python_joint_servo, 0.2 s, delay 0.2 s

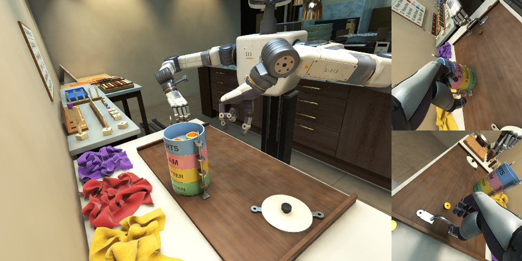R joints 78 63 -82 112 105 -58 -38, 466 -186 110, 0 0 -100, 18 98 0, 28, tips 15 25 124, 21 68 125, 4 68 125, -13 69 122, -28 71 109. L joints 85 54 -72 93 107 -69 -52, 584 211 219, 25 2 -97, -10 100 0, 28, tips 15 -17 124, 15 -76 125, 6 -44 74, -10 -40 66, -22 -39 60. Torso joints 647. Base. Camera 1019 556 488, -58 -69 -43, -73 68 -10
right.servo_j([1.355, 1.105, -1.438, 1.963, 1.834, -1.007, -0.655])
right.gripper.move(0.028)
right.move_thumb(0.015, 0.025, 0.124)
right.move_index(0.021, 0.068, 0.125)
right.move_middle(0.004, 0.068, 0.125)
right.move_ring(-0.013, 0.069, 0.122)
right.move_little(-0.028, 0.071, 0.109)
left.servo_j([1.488, 0.947, -1.265, 1.626, 1.861, -1.202, -0.910])
left.gripper.move(0.028)
left.move_thumb(0.015, -0.017, 0.124)
left.move_index(0.015, -0.076, 0.125)
left.move_middle(0.006, -0.044, 0.074)
left.move_ring(-0.010, -0.040, 0.066)
left.move_little(-0.022, -0.039, 0.060)
torso.move(0.647)
base.move(0.000, 0.000, 0.000)

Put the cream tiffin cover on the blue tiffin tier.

right.servo_j([1.346, 1.107, -1.441, 1.967, 1.829, -1.000, -0.658])
right.move_index(0.021, 0.069, 0.125)
right.move_middle(0.004, 0.069, 0.125)
left.move_index(0.015, -0.078, 0.125)
